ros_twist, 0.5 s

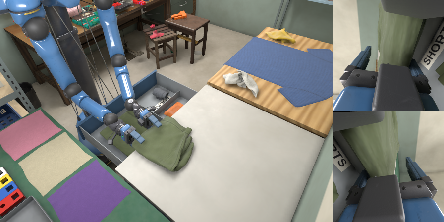R 714 -234 159, 98 -5 -17, 17 0 99, 94. L 719 -109 157, 97 -15 -17, -17 3 -99, 94. Base. Camera 1209 -636 1047, -44 54 -72, 80 60 -3

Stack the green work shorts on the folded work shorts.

right_twist: {linear: {x: -0.020, y: 0.001, z: 0.009}, angular: {x: 0.00, y: 0.00, z: 0.00}}
right_gripper: {position: 0.094}
left_twist: {linear: {x: -0.021, y: 0.002, z: 0.008}, angular: {x: 0.00, y: 0.00, z: 0.00}}
left_gripper: {position: 0.094}
cmd_vel: {linear: {x: 0.000, y: 0.000}, angular: {z: 0.000}}
